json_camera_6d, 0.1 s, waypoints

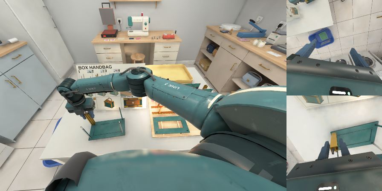R -300 114 567, 0 70 71, 99 -11 11, 32. L -547 21 201, 0 69 72, -39 66 -64, 110. Base. Head -29 46. Camera 585, 0 -70 -72
{"right": {"position": [-0.300, 0.114, 0.567], "rotation": [-0.155, -0.704, 0.693, 0.988, -0.113, 0.107], "gripper": 0.032}, "left": {"position": [-0.547, 0.021, 0.201], "rotation": [0.921, 0.281, -0.271, -0.390, 0.665, -0.637], "gripper": 0.110}, "base": [0.000, 0.000, 0.000], "head": [-0.510, 0.801]}

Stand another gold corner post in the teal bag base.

{"right": {"position": [-0.300, 0.105, 0.557], "rotation": [-0.155, -0.704, 0.693, 0.988, -0.113, 0.107], "gripper": 0.032}, "left": {"position": [-0.547, 0.021, 0.201], "rotation": [0.916, 0.290, -0.276, -0.400, 0.660, -0.636], "gripper": 0.110}, "base": [0.000, 0.000, 0.000], "head": [-0.508, 0.801]}
